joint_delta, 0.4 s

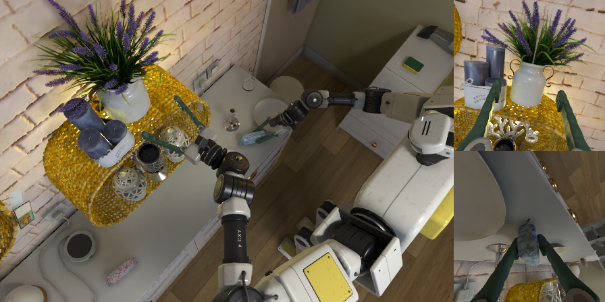R joints 54 19 -54 80 -44 -29 44, 584 -8 843, 33 55 -76, -86 51 0, 35. L joints 161 64 -136 126 -18 -58 -55, 671 419 1466, 99 14 4, 14 -99 3, 124. Torso joints 538. Camera 253 629 2285, 25 -30 -92, -71 -70 4

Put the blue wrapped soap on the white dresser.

R496498496488513507487465 L341491634362630588327501
